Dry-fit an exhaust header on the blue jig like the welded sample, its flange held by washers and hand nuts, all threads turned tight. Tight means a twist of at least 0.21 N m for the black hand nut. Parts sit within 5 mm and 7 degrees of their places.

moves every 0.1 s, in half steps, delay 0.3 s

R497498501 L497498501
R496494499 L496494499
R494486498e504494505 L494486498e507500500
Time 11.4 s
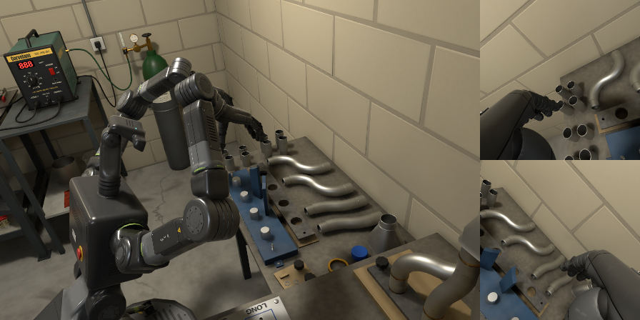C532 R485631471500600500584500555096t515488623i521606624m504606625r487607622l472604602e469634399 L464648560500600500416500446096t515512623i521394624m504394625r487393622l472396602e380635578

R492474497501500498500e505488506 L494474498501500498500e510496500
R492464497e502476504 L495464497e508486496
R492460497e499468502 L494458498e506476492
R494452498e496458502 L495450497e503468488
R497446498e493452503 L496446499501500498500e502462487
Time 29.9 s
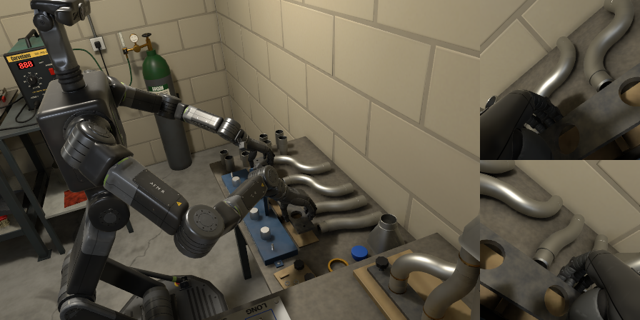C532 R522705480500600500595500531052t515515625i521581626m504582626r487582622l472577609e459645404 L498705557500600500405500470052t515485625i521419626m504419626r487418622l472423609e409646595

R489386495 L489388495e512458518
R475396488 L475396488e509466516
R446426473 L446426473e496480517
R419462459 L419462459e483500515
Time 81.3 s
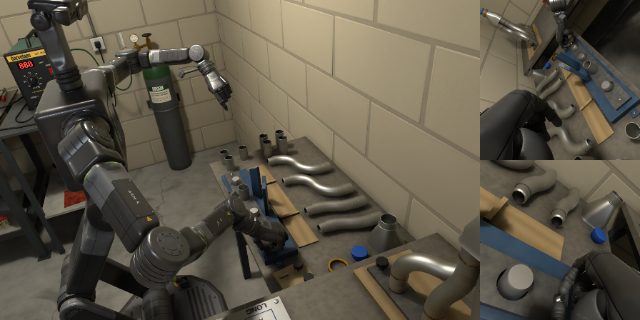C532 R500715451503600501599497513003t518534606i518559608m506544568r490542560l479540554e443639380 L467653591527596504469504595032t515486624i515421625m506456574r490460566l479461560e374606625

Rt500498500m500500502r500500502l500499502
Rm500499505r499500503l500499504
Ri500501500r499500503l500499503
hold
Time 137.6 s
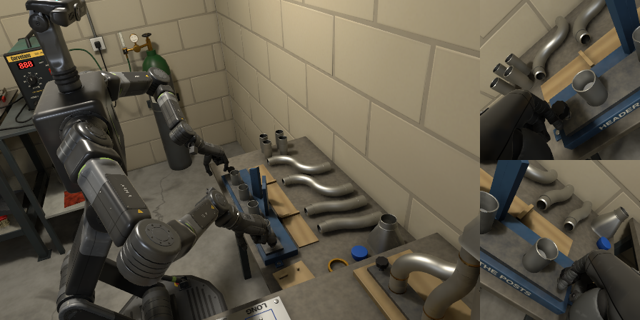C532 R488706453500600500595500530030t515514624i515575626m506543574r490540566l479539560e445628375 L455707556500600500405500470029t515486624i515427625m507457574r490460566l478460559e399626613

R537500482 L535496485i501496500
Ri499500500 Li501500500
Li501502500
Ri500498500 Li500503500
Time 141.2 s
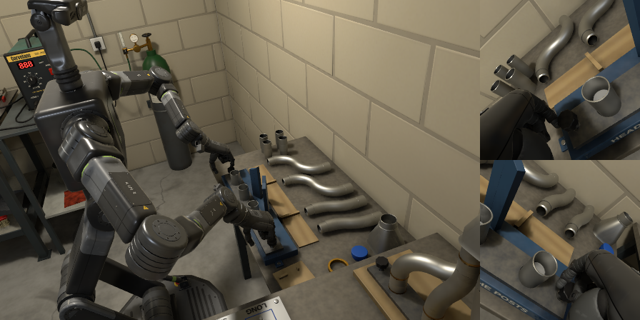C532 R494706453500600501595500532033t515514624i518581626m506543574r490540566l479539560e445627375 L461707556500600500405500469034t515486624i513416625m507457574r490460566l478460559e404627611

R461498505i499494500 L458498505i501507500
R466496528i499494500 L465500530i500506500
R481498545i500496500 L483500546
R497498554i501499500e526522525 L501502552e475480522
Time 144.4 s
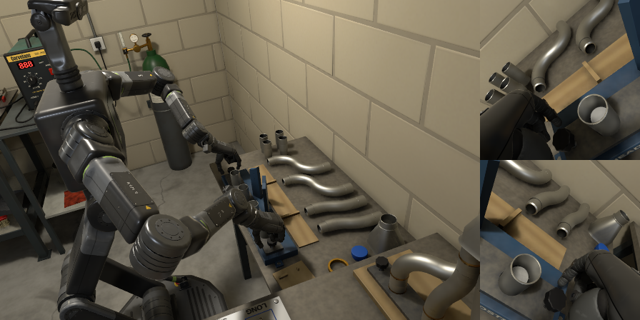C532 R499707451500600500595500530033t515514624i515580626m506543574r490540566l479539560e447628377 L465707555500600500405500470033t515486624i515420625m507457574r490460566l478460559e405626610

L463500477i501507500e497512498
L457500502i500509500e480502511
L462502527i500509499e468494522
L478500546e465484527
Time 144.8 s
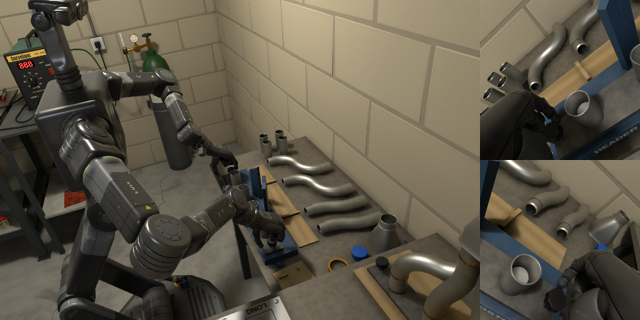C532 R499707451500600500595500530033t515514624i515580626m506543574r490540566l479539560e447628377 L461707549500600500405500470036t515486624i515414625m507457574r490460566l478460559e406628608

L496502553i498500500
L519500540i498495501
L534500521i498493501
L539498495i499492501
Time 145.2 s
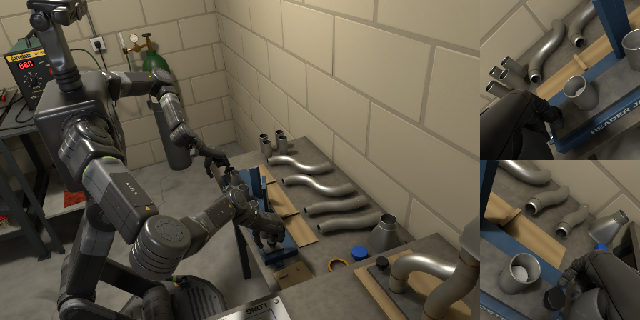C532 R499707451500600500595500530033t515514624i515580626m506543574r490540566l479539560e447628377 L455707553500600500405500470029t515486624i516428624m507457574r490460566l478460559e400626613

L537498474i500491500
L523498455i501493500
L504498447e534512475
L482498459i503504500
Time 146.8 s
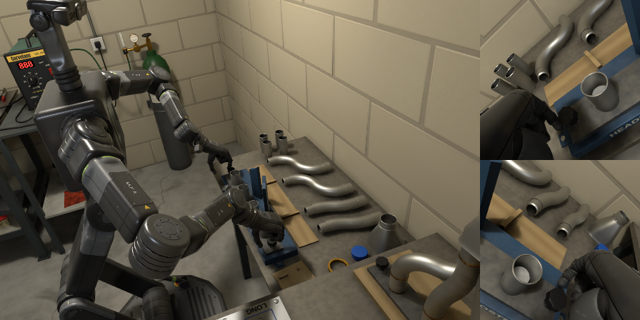C532 R499707452500600500595500530033t515514624i515580626m506543574r490540566l479539560e447628377 L460707557500600501405500469032t515486624i513421626m507457574r490460566l478460559e403626612

L465498476i502507500
L453498502i501508500
L451500525i500508500
L472500548i499506500e461482529
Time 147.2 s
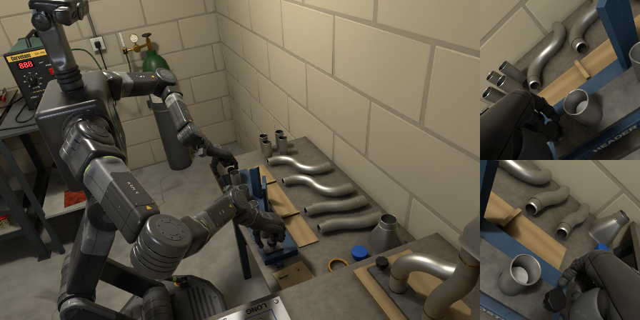C532 R499707451500600500595500530033t515514624i515580626m506543574r490540566l479539560e447628377 L461707549500600500405500469036t515486624i515412625m507457574r490460566l478460559e406629608

L500500560e466474528
L534498550i499499500e487476515
L552500531e510486500
L561496496e536496483
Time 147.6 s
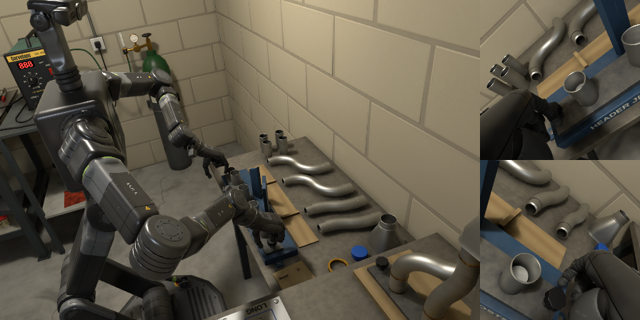C532 R499707451500600500595500530033t515514624i515580626m506543574r490540566l479539560e447628377 L453707554500600500405500470032t515486624i516422625m507457574r490460566l478460559e399626613

L552498473i500499500e545506473
L532496474e535506478
L512498489
hold
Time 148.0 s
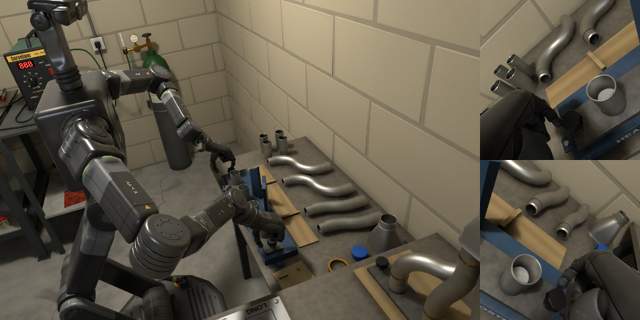C532 R499707451500600500595500530033t515514624i515580626m506543574r490540566l479539560e447628377 L463707558500600500405500470032t515486624i515421625m507457574r490460566l478460559e404625611

hold
hold
R502498501i500498499 L502498501t500499500i500501500
R506498502500494500500t501513499i501486498m500500499r500500499l500501499 L506498502500494500500t501487499i501512499m499500499r500500499
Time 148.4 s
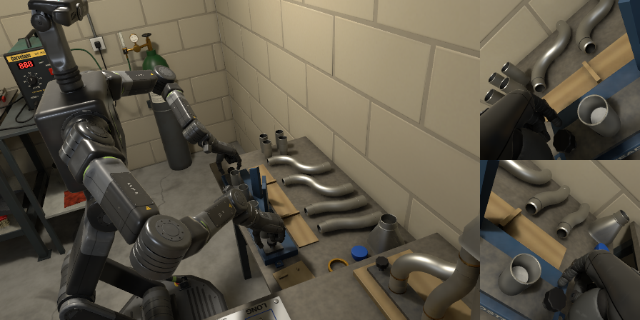C532 R499707451500600500595500530033t515514624i515580626m506543574r490540566l479539560e447628377 L466707555500600500405500469032t515486624i515421625m507457574r490460566l478460559e406625610

R503498502500464500500t500502500i500498500m500501500r500500501 L505498503500464500500t500498500i500502500m499500501r500501500
R499498502499434502500t500509499i500492499m500500499r500500499e505462489 L502498501500434500500t501490499i501510499m499500500r500500499e529534464
R500498500500426500500t499497501i499504501m500500501r500500501l500500501 L498498499500426500500t499503500i499497500m500500501r500500501
R500496500503434499500e519456501 L498498499501434498500t500502500
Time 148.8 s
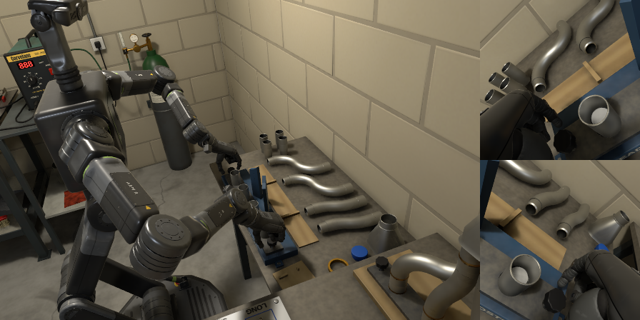C532 R500707452500600500594500534024t516519624i516573625m506543574r490540566l479539559e447627376 L467707555500600500406500466023t515480624i515427625m506456573r490460566l478460559e407627609

R498498499502442501500t500499501i500501501 L497500501501442498500t499502501i499499501
R499496502500448500500t500506500i500495500 L496500502500448500500t500496500i500504500e523522467
R498496503500452500500 L499498502500454500500t500495500
R499496502500456500500t500507500i500494500 L499498502500456500500t500495500i500506500
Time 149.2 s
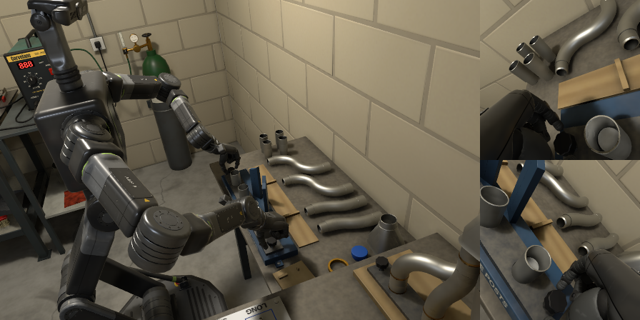C532 R500707451499600500568500573025t515519625i515575626m506543575r490540566l478539560e450618376 L467707555500600500432500427024t515480624i515426625m506457574r490460566l478460559e413634601

R499498502500456500500t500505500i500495500 L497500501500458500500t500496500
R496498502500464500500t500505500i500494500 L497498501500466500500t500497500i500505500
R496498502501480498500t500505500i500500499 L497498501500480500500t500496500i500506500
Rt501516495i502483495m500500498r500500498l501500499 Lt501483496i502518495m500500499r500500498
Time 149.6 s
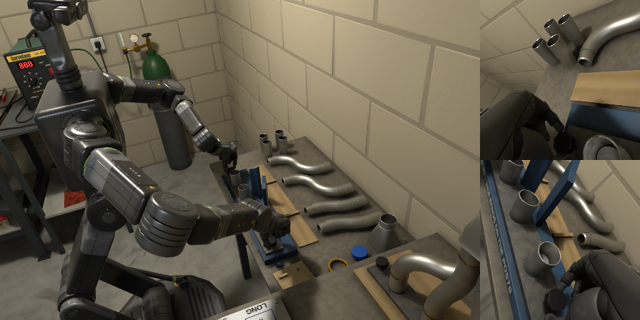C532 R500707451500600499542501591016t515526625i515570626m506543575r490540567l478539560e454615378 L467707555500600500459500409017t515475624i515431625m506457574r490460567l478460559e416638595

R496496502500498500500t503532487i505467486m500500497r500500497l501500497e495508497 Lt504464485i506536483m500500497r500500497l501500498
Rt506546475i509454474 Lt508450470i511549467
Rt507548472i509453471m500500497r500500497l501500497 Lm500500497r500500497l501499497
R493496503t509549469i508451468m500500497r500500497l500500497 Lt506455475i509545472m500500497r500500497
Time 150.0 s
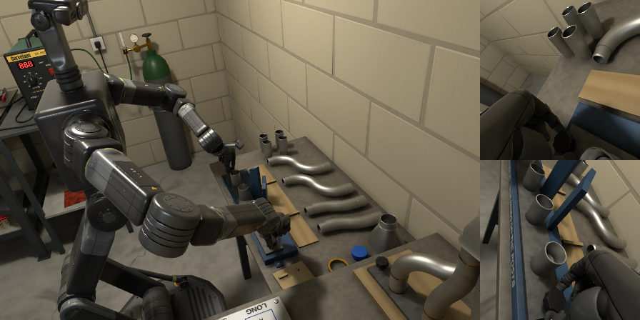C532 R500707451500600500530500595012t515529625i515568625m506543574r490540566l479539559e453616378 L467707555500600500471500404013t515473624i515434626m506457574r490460566l478460559e417639594

Rt510548470m500500497r500500497 Lt504461480i508544476m500500497r500500497l500500498
Rt510546471i510450468m500500497r500500497l500500498 Lt505458477i510550471m500500497r500500497l500500498
Rt511544472m500500497r500500497l500501498 Lt506454473i511553467m500500497r500500497l500500498
Lt506454472m500500497l500499498
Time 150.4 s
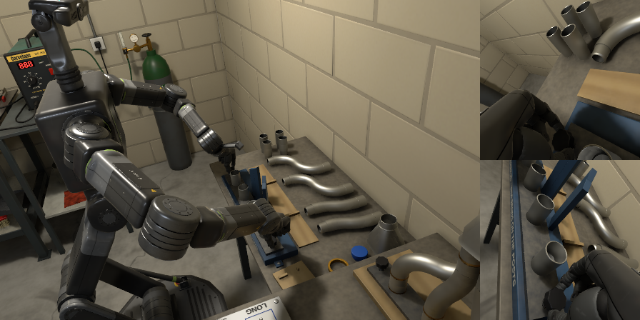C532 R500708451500600500530500595008t512533623i516569625m506543570r490540562l479540556e453617378 L467707554500600500470500404010t516469623i515432625m506456570r490460562l479460556e417640594

R498494506500502500500i511448469m500500497r500501498l500501498 L498496506500502500500m500500497r500499497l500499498
R498494506500516500500 L498496506501516498500m500500497l500499498e500486510
R498494506500532500500 L497496508501532498500
R497494508500542500500m500501498r500501498l500501499e493496493 L497496508500542500500t506455473i512553466m500499498r499499499l500499498
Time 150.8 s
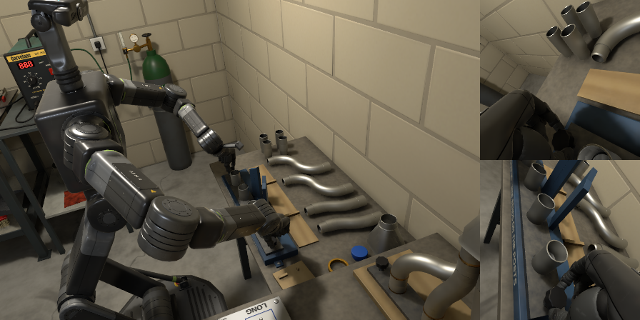C532 R500708451500600500530500595008t513533623i515570624m506543567r490540559l479540553e453617378 L467707554500600500470500405009t516468623i515431625m506456566r490460559l479459553e417640594

R496494509500546500500e482514488 L500496507500546500500
R496494509500552500500e473532486 L500496507500552500500
R497494508501556498500t510544473m500501499r499502499l500500499e470540487 L500496507501554498500m500499500r500498499
R500494507499562497500e473546494 L500496507501560498500
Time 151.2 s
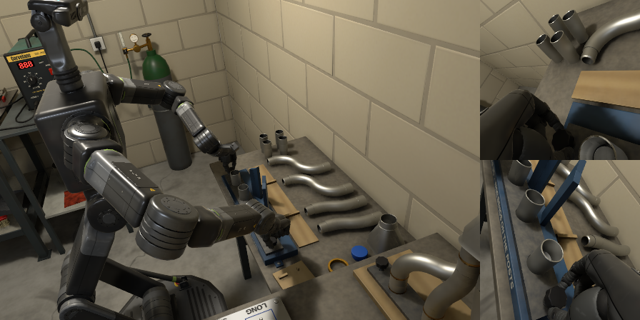C532 R500708450499600499549501587008t514533623i515570624m506544564r490541557l478541552e451617377 L467707554500600500451500413010t517468623i515431625m506456563r490459557l478458551e415636598

R500494507499570497500 L503496507501570498500
R502494508501578498500 L503496507500578500500
R503494507501580498500 L503496507500582500500e466454542
R504494508501582498500 L504496505501582498500t501455473i512553467
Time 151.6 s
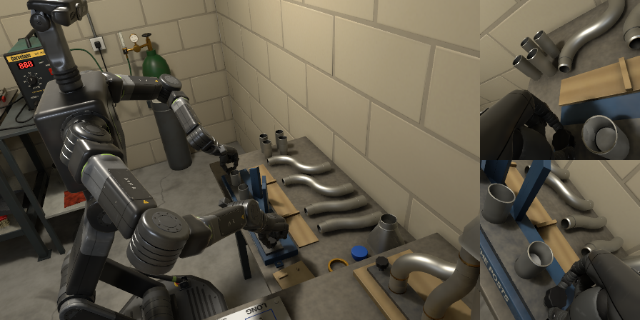C532 R499708451499600499579501562009t514533623i515570624m506545563r490543556l478542551e446625375 L466708555500600500422500438010t518468623i515432624m506455563r490457556l478458550e410630605

R505494506499582497500 L505496503499582497500
R505494506499582497500e522546546 L506496502498582499500e484448523
R507494505499580497500 L506496499498582499500t497457474i512554466
R508494503498580499500 L506498499500584500500
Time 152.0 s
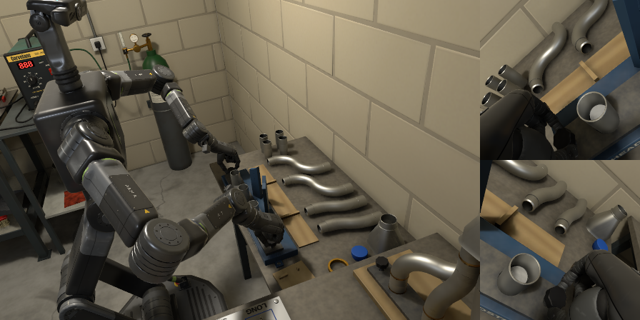C532 R499708451499600500599501512009t514533623i515569624m506545563r490543556l478542551e447634380 L466708555500600501401500487009t522467623i515431624m506455563r490457556l478458550e403622613

R508494503500582500500e525544563 L505498496498584499500
R509494501499566497500e525526551 L507496505501566498500t495459475i511554465
R507494500499538497500 L509494508501536498500
R508494498 Li510550467
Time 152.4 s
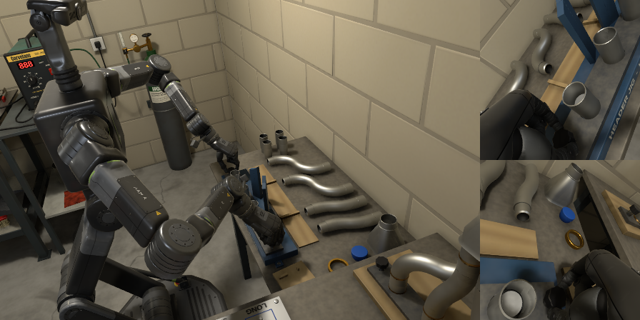C532 R499708452499600500591501459009t514533623i515569624m506545563r490543556l478542551e451643390 L466708555500600500409499541007t522465622i515432624m506455563r490457556l478458550e406610613

hold
Lt503460474i509546471
R502500501500500500500 L501500503500500500500t501474482i508540473
hold
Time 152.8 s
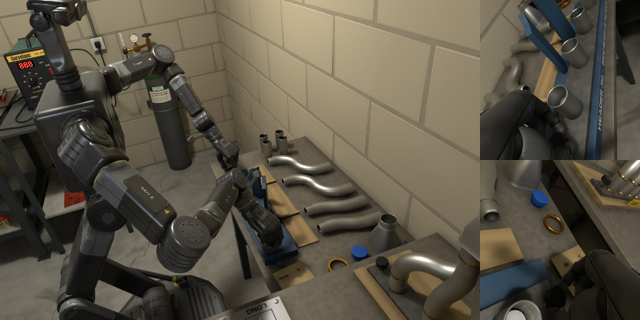C532 R499708452500600500580501440009t515533623i515569624m506545563r490543556l478542551e453645394 L465708553499600499421500561000t521453618i518443622m506455563r490457556l478458550e411605611

hold
L501500506500500500500t501473481i510541471
hold
R500498500500500500500 L500498500500500500500t501473480
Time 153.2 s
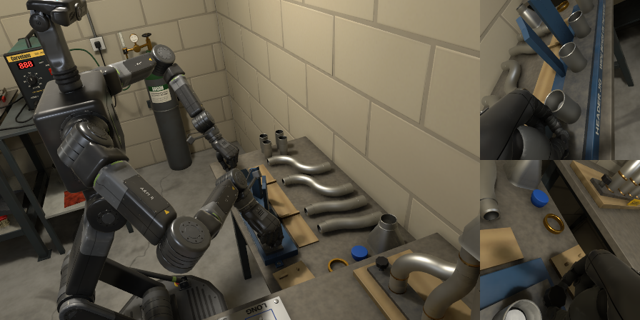C532 R498708452499600500580501440009t515534623i515569624m506545563r490543556l478542551e452645394 L465708552499600499421500561000t522449617i517444622m506455563r490457556l478458550e411605611

hold
Lt501474479
Lt501475479i509540471
Li509540472
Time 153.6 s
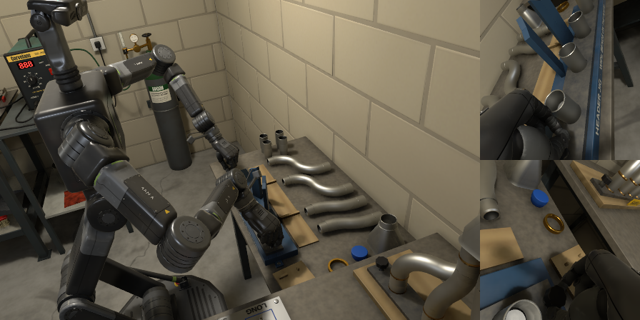C532 R498708452499600500580501440009t515534623i515570624m506545563r490543556l478542551e452645394 L465708552499600499421500561000t522448617i516444622m506455563r490457556l478458550e411605611

R500498500 Lt501476479i509539472
Lt502477479
Li509537473
Lt502477479
Rt504531485i507462484 L497498501t501479481i507534476l500500501
Rt501508498i501490498 Lt498493492i503518491m500500502r500502502l501502502
Rt500499500i500501500 Lt496519503i498490505m500501507r500502504l501502506
Ri500502500 Lt494535506i495471508r500502509
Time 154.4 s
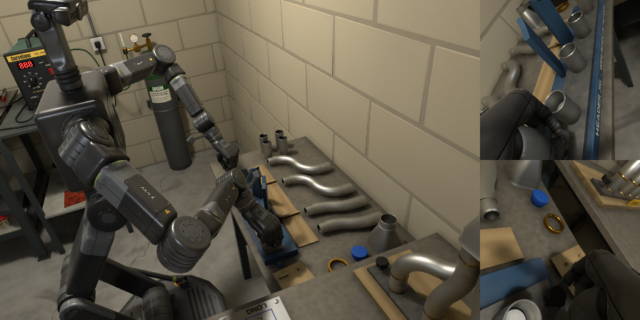C532 R498708452499600500580501440009t515534623i515569624m506545563r490543556l478542551e452645394 L465708552499600498421500561000t522450615i517446621m506455563r490457556l478458550e411605611

Rt500500499i500502500 Lt495532506i495471507m500500506r500501507l500501504
Rt500499499i500502500 Lt497522503i497478502m500500503r500501505
R497498501t500491500i500507500m500499503r500499502l500499501 Lt499507501i499489499m500500502r500500502l500500502
Rt500485501i500510501m500499506r501497503l501498505 Lt499500502i499493499m500500502r500500502l500500502
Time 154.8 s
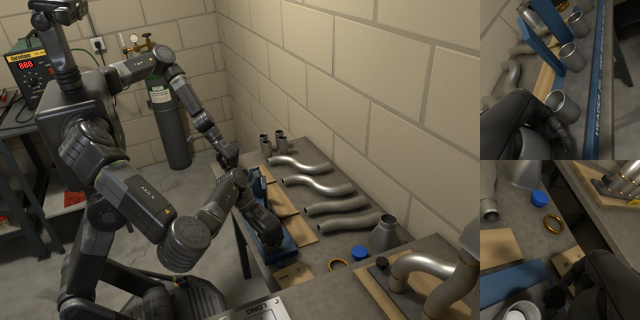C532 R499708452499600500580501440013t515531624i514572624m506545563r490543556l478542551e452645394 L465708552499600499421500561015t518473620i515431628m506456569r490459562l479460556e410605611

Rt500489501i500507501r500499505l501499504 Lt499498502i499492498m500500502r500500501
Ri500501501m500500506r500499503l501498504 Li499488497
Ri501497500m500500505r499501505l501499504 Lt500498501i500485497m500500502l501500501
Ri500496500m500499505r500499505l500499504 Lt500498501i500483497m500501501
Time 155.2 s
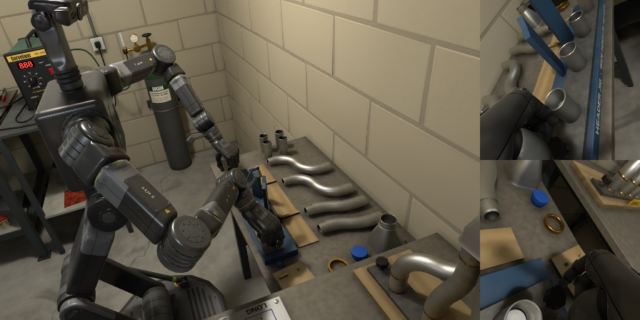C532 R498708452499600500580501440027t515520624i514580625m506544567r490541558l478540553e452645394 L465708552499600499421500561033t516486622i513420629m506456572r490460566l478460558e410605611

Ri500496500r500499505l500501503 Lm500501501
Rt500501500i500497500l500500502 Li501488497l500501501
Lt499499500
hold
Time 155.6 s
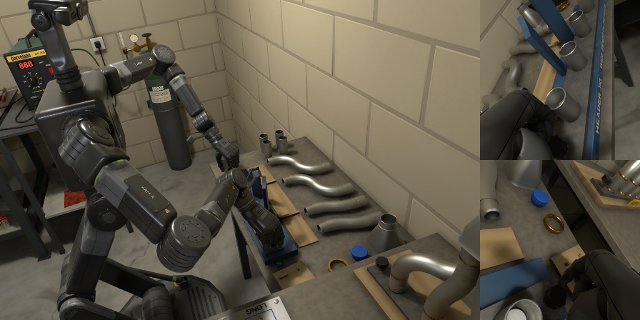C532 R498708452499600500580501440028t515518624i515578625m506544573r490541564l478539558e452645394 L465708553499600498421500561035t516484624i513413628m506456574r490460566l479460559e410605611

hold
hold
hold
Lt500499501
Li502490498
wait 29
R499498497500488500500 L502496494500498500500
R507496497499450497500 L508496506503486499500
R511494495501414498500 L513494513504468498500
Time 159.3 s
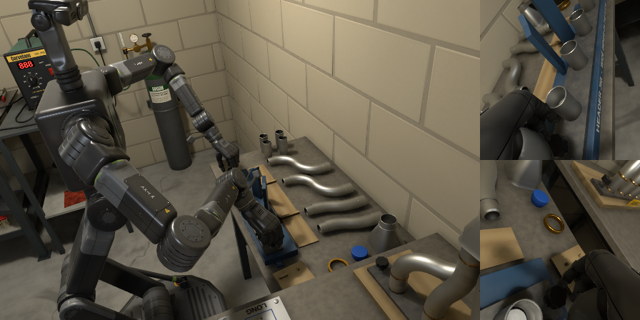C532 R498708452499600500580501440026t515518624i515576625m506543574r490540566l478539560e452645394 L465708553499600499420500560033t515482625i513411628m506457574r490460566l479461560e410605612

R508494496501398498500 L508496513503436499500i500499499
R501496498500396500500e476434435 L500498507500410500500i499511501e457586509
R497496501500394500500 L498498506500392500500i499513501
R498496499502392501500 L501496503501392498500i499509500e512566475
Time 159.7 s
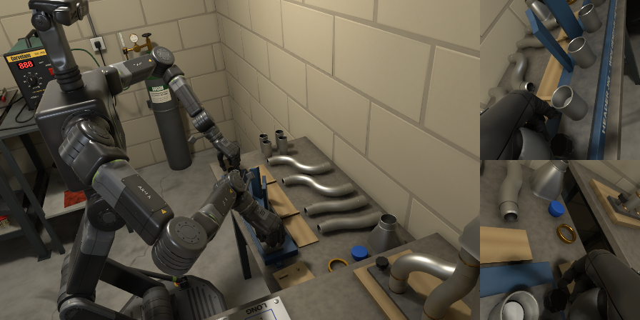C532 R500707451499600500597500474026t515518624i515576625m506543574r490540566l478539560e449637384 L467707555500600500412500548036t515482625i515404627m506457574r490460566l479461560e405612614

R500498500503406499500 L500498500501428498500i500502499
R503496499503422499500e508454488 L499498497501468498500i500498499
R500496500503432499500 Li500497499
R500494500503440499500t500504500i500495500e522454503 L499500502500490500500t500496500i501518499
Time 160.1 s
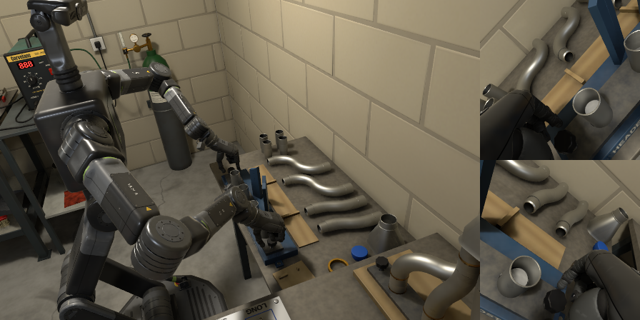C532 R499707452499600499590501544026t515518624i515576625m506543574r490540566l478539560e446626375 L467707555499600499402499481028t515482625i514422629m506457574r490460566l479461560e404625611

R499496502500446500500 L499500502500474500500t500495500i502524497
R499496502500452500500i500495500 L498498499500458500500t500495500
R500498500500454500500t500503500i500495500 L497500498500452500500t500495500
R498498499500454500500t500503500i500495500 L492500497500452500500t501490498i503520495l500500499
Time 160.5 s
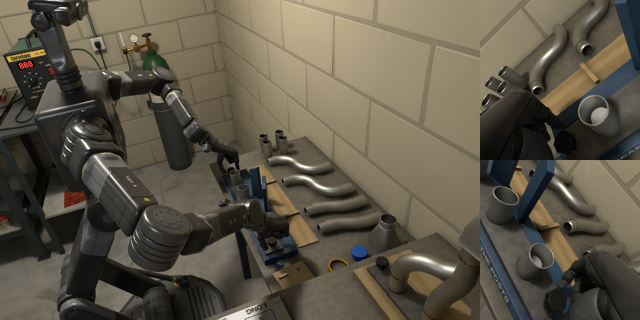C532 R500707451500600500561500579023t515520624i515573625m506543574r490540566l478539560e450618376 L467707556500600500405500470021t515480625i515433628m506457574r490460566l479461560e405627610

R494496501500464500500t500503500i500495500e499518504 L489498498500466500500t503469489i507540482m500500497r500500497l501499498
Rt500503501i500499500 Lt507452476i513555464l501500497
Rt500503500 L491498499499496502500t509448471i514560455m500500497r500500497l501500497
Rt500504500 Lm500500497r500500497l501500497
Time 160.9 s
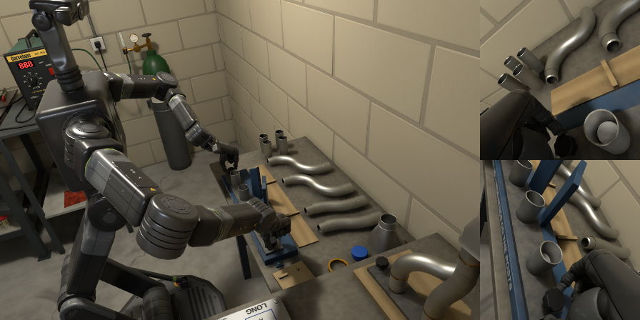C532 R501707451500600499534501594017t515524624i515569626m506543574r490540566l478539560e453617378 L468707556501600500418500442015t514477625i516438628m506457574r490460566l478461560e408633605

Rt500505500 L494498501t509452473i515562453m500500497r500500497
Lt508455475i515564452m500500497r500500497l500500498
Rt500502500i501495499 Lm500500497r500500497l500500498
Rt502523492i504473491m500500498r500501498l501501498
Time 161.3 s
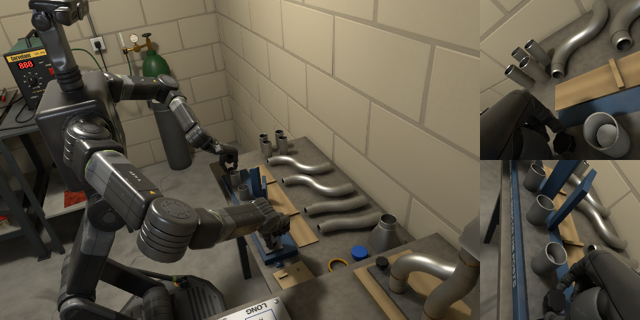C532 R500707451500600500530501595014t515527624i515570626m506543574r490540566l478539560e452618378 L467707555501600500421500439011t514471623i515434628m506457570r490460562l479461556e409633605

Rt505541479i508457478m500500497r500500497 Li516565452m500500497r500499497l500499498
Rt508550469i511450468m500500497l501500497
Rt507549469m500500497r500500497l501500497 Lt509456475m500500497l500499498
R498496503t507549469i511450468m500500497r500500497
R498496506501500498500t507546471i512448468m500500497r500500497l500500498 Lm500499498r499499499l500499499
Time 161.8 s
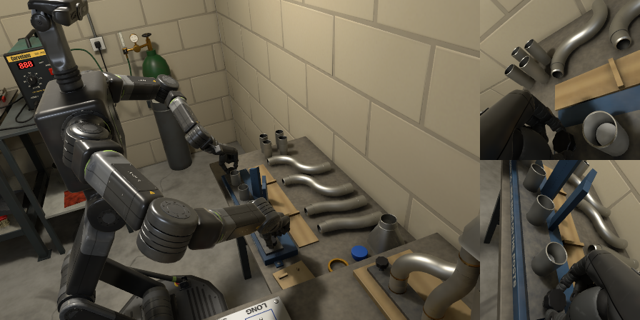C532 R500707451500600499530501595010t516530624i515567625m506543572r490540564l479540558e452618378 L467707555501600500421500439011t514471623i515434628m507456566r491460558l479460553e409633605

R500496507501514498500m500500497r500500497l500500498 L498498503500512500500
R500496507500532500500 L498498503500530500500e491478516
R500496507500544500500t506545472i512446468m500500497r500501497l500501498e490500490 L499496502499542502500r500498499
R500496507500550500500e479516485 L501496503499548502500
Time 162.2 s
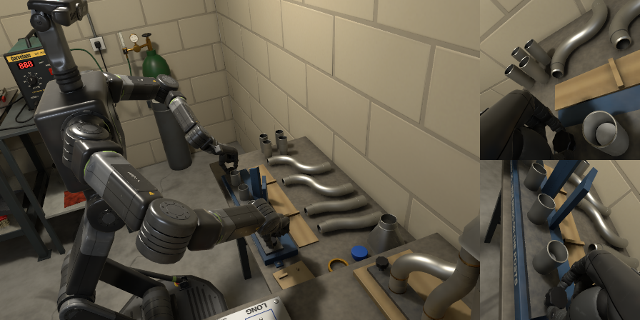C532 R500707450500600500531500595008t516534623i514570624m507543568r490540561l479539555e452618377 L467707555501600500420500440011t515471623i515434628m507456563r490459557l478459551e408633605

R500496507501554498500e473532486 L502496501499552502500t503457476i517566452l500499500
R503496507501558498500m500501498r500501498l500501498e471542490 L500496500499554502500
R503496507501564498500 L501498498499562502500
R504496505501572498500 L501498498497570501500t499458477
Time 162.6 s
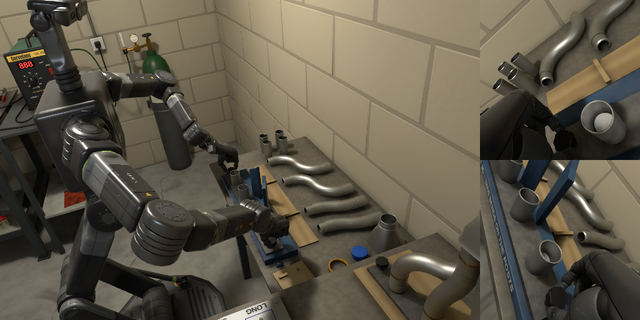C532 R499707451499600499557501582008t514534623i514570624m507543565r490541558l479540553e448620375 L467707556500600501406500465011t521470623i514434628m507455563r490457556l478459551e405627610

R507496505499580497500m500501499r499502499 L501498498497576501500e492450519
R507496505499582497500 L499498497497576501500
R508496503499568497500 L502498501499562502500t497458477i517568449
R507496500499548497500 L502496501499544502500
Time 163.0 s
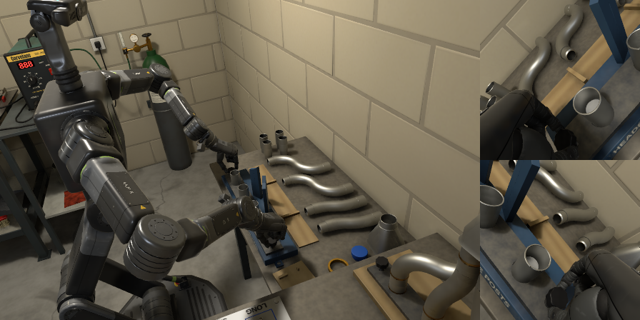C532 R499707451499600500587501549009t514534623i515570624m507544563r490541556l478541551e445629375 L467708556500600501400500507010t522469623i514433628m507455563r490457556l478458551e401620614

R507496500498534499500 L502496501499530502500t494460477i517568448
R508496498500528500500 L503496499499526502500
R508496498500528500500 L503496499499526502500t492461477i516569447
R508496498499528497500 L503496499500526500500
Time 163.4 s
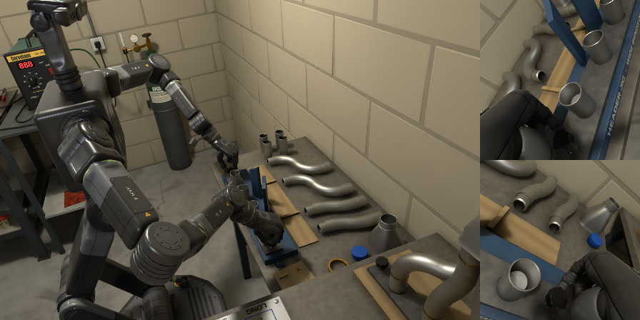C532 R499707452500600500599500510009t514534623i515570624m507545563r490543556l478541551e445635379 L466708555500600500410500544008t525466623i514432628m507455563r490457556l478458551e404612614

R508496498499528497500t509545472l500501500 L505496506502518501500
R508496498498528499500 Lt494463478i515568447
R508496498498528499500
R507496497498528499500
